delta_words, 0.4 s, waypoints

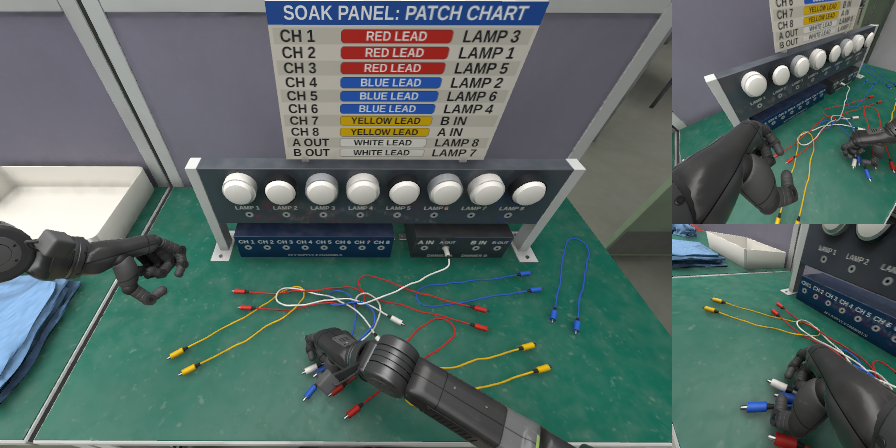R -43 675 219, -36 91 -19, -45 0 89, 13, tips 17 27 106, 18 67 107, 7 44 74, -10 40 66, -22 39 60. L -273 457 282, 46 86 -21, -32 -6 -95, 13, tips 17 -27 106, 18 -66 108, 6 -43 75, -10 -40 66, -22 -39 60. Base. Head 0 47. Camera 1485, 0 73 68, 100 0 0

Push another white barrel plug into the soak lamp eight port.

R left 1 down 18 away 1 tipaway 0i500500500m500500500r500500500l500501500 L right 0 open 1t500500500i500500500m500500500r500500500l501500500 B500500500
